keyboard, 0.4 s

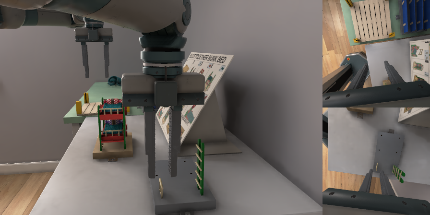R 1 207 403, -1 100 0, 99 1 13, 26. L -241 98 944, 0 100 0, 99 0 13, 60. Base. Camera 1085, 0 23 97, 100 0 0

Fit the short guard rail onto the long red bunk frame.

R> d1 f1 s1
